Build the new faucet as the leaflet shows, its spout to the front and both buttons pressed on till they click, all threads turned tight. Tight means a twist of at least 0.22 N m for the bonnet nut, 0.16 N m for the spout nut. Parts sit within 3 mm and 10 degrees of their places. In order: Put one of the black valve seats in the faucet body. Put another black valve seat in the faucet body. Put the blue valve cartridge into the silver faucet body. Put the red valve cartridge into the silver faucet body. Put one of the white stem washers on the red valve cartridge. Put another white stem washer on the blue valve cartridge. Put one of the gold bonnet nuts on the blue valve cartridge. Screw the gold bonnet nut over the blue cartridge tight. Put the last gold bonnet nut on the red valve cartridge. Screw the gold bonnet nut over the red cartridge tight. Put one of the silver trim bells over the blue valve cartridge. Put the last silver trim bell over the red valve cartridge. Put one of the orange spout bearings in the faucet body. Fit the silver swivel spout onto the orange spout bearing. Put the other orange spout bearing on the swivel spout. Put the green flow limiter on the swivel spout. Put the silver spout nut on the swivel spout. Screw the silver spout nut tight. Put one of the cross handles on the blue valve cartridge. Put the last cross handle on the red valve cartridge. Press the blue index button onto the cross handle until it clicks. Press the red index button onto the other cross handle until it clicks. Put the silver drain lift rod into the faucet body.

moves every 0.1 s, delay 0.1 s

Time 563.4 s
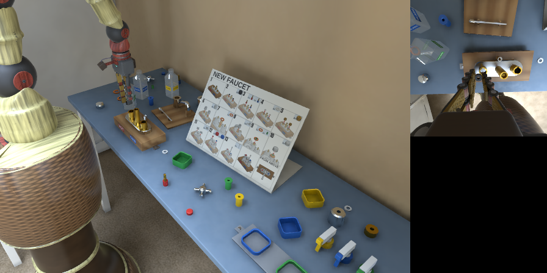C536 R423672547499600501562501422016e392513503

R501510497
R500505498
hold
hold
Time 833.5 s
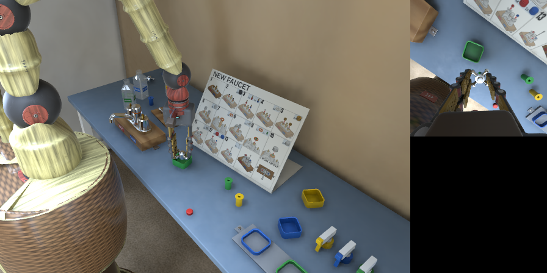C536 R479679473500600499599500485037e435518448

R481491522501480500500
R481491522501480500500
R481491522500480501500
R482490522500480501500
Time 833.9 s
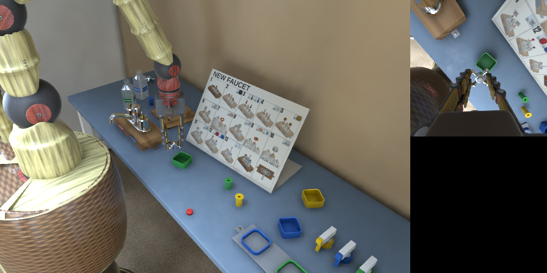C536 R472675482501600500599499514037e429516451

R483491522500480501500
R482491522501479501500
R482491522501479501500
R482490522501480500500
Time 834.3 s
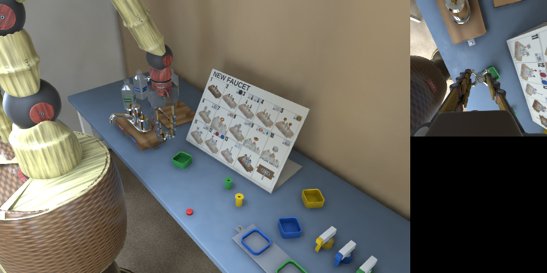C536 R465672492500600499591500542037e424515454

R482490522501480500500
R482490522501480501500
R482491522501480501500
R483491521500480501500
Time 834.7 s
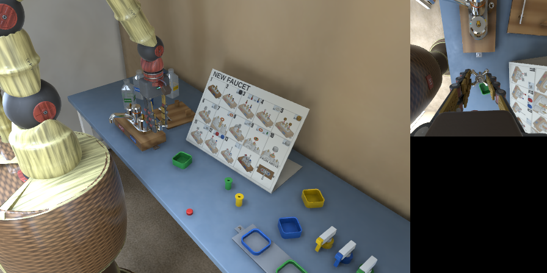C536 R457669502500600499573500568037e418513456

R483491521500479501500
R482491522501479501500
R482491522501480501500
R482491521501480500500
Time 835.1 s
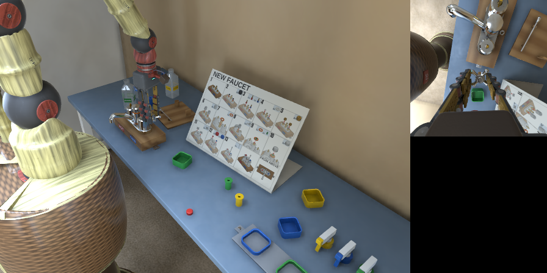C536 R450666511500600499554501584037e416513458

R482492522501480500500
R481495522500480501500
R482498521500480501500
R486503518501483501500
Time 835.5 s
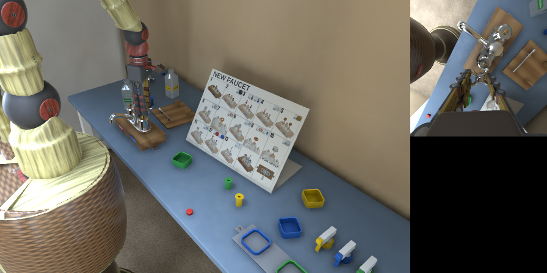C536 R443664520500600499528501596037e413513461

R490508512501488501500
R495509505501493500500
R498507501
R499502499
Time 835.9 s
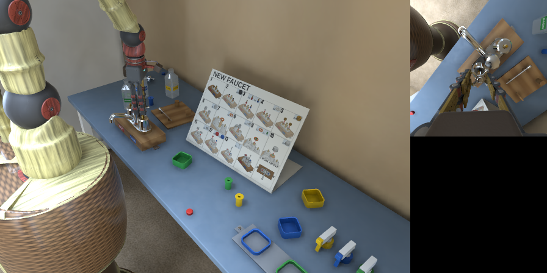C536 R439668525500600499513501599037e413515466

hold
hold
hold
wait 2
R501498497
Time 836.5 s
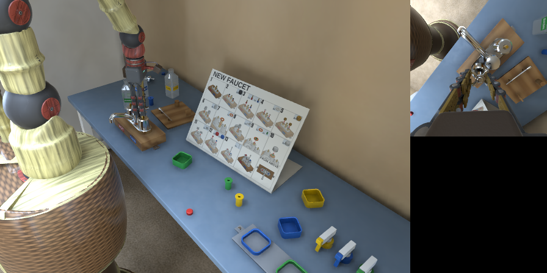C536 R439668525500600500513500599037e413515467

hold
hold
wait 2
R499500499500501500500
R499502498500502500500
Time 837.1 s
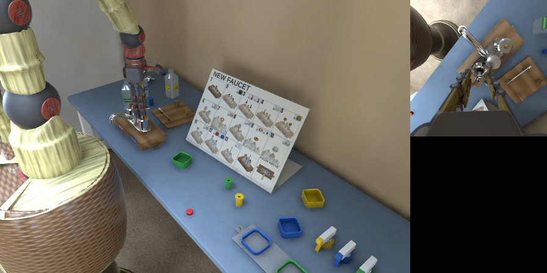C536 R439668525500600500513500599037e413515467

R499504498500502499500
R500504498
R500504498
R500505499
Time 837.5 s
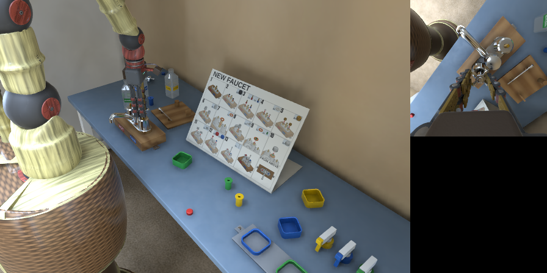C536 R439670524501600499515501599037e413516468

R500507499
R500507499
hold
R500500499
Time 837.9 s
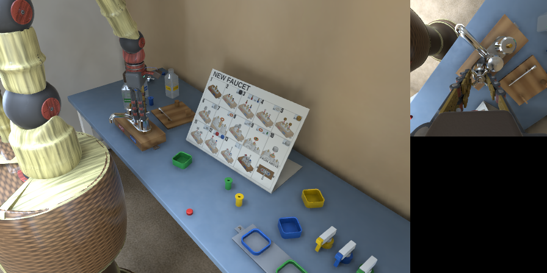C536 R439673524501600499515501599037e414518470

hold
hold
R500499499500500500510
R500499499500500500507
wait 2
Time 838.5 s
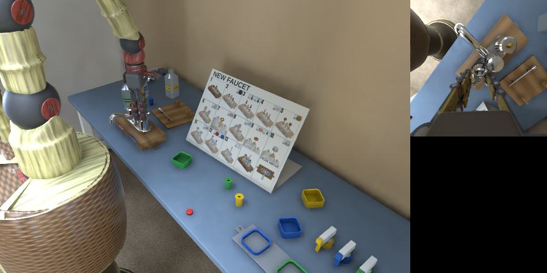C536 R439674524501600499515501599037e414518470

hold
hold
R500494498
R500487498
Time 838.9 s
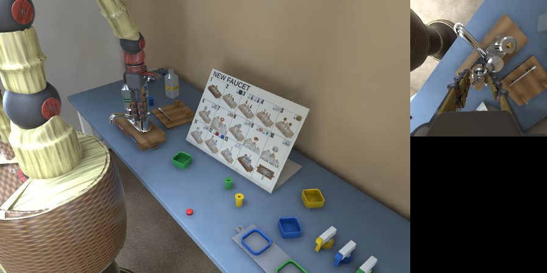C536 R439674525501600499515501599045e414518470

R502477501501504500516
R505469504501510500500
R510465509500514500500
R515465515500516500500
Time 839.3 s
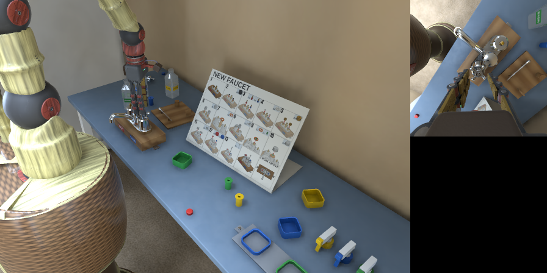C536 R441664526501600500523500597048e412514466

R519471519500516500500
R519480519500514500500
R515491514499510500500
R509501508500506500500
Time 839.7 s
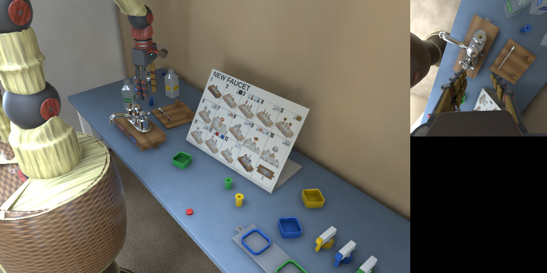C536 R448654533500600500543500590061e413512465

R504505503
hold
hold
R499498498500500500500
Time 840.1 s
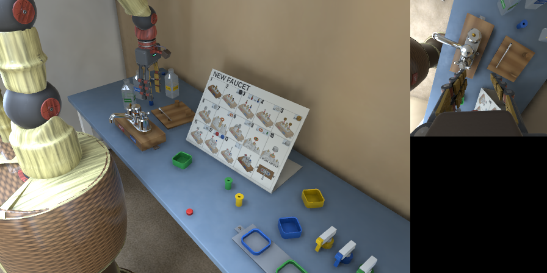C536 R449656535500600500546500589061e415514467

hold
R500499499
hold
B500504500
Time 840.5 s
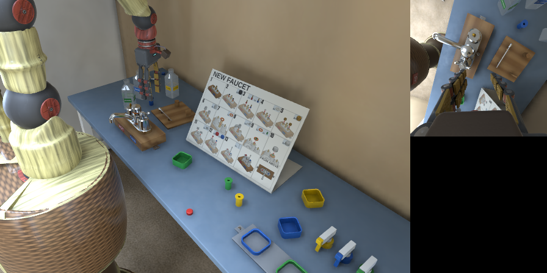C536 R449656535500600499546500589061e415514467

B500511500
B501520500
B501528500
B501535500
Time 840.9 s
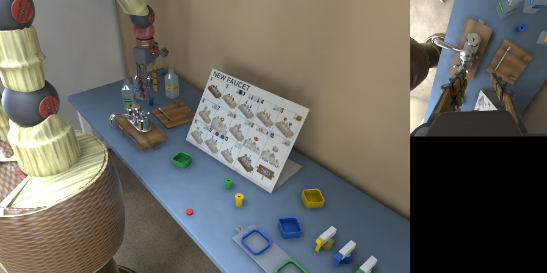C536 R446656539500600500546500589061e412514471

B501542500
B502549500
B502555500
B502560500
